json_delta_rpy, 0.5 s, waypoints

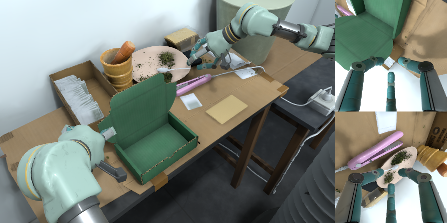R 697 -6 93, 56 37 -74, 62 41 67, 39, tips 0 -28 147, 23 14 146, -24 13 146. L 573 448 148, 62 -41 -67, -47 48 -74, 38, tips 0 27 147, 23 -13 147, -23 -14 146. Base. Camera 179 539 619, 54 -43 -72, -64 -77 -2

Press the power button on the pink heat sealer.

{"right": {"position": {"x": -0.4, "y": 0.0, "z": 0.2}, "grip": 0.28, "thumb": {"thumb_x": 0.0, "thumb_y": -0.5, "thumb_z": -0.1}, "index": {"index_x": 0.3, "index_y": 0.3, "index_z": 0.1}, "middle": {"middle_x": -0.3, "middle_y": 0.3, "middle_z": 0.1}}, "left": {"position": {"x": 4.3, "y": -3.0, "z": -5.4}, "rotation": {"roll": 0.1, "pitch": 0.0, "yaw": 0.3}, "grip": 0.28, "thumb": {"thumb_x": 0.0, "thumb_y": 1.0, "thumb_z": 0.3}, "index": {"index_x": 1.0, "index_y": -0.8, "index_z": 0.4}, "middle": {"middle_x": -1.1, "middle_y": -0.8, "middle_z": 0.4}}, "base": {"forward": 0.0, "left": -0.1, "turn_left": 0.0}}
